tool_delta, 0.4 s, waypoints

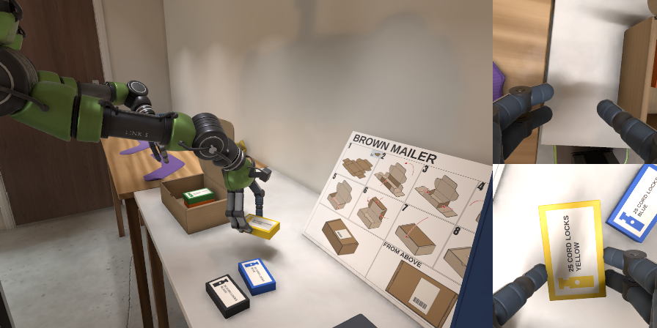R 11 358 640, 23 97 -8, -54 6 -84, 47, tips 0 -32 145, 12 32 147, -12 32 147. L -290 321 1013, 26 97 3, 49 -10 -86, 40, tips 0 29 145, 12 -28 147, -12 -28 147. Base. Camera 1222, 0 32 95, 100 1 0

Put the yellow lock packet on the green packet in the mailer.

R377485445514493426485t500513497i500490498m500489498 L501500500500500500501t500500500i500500500m500500500 B500500500
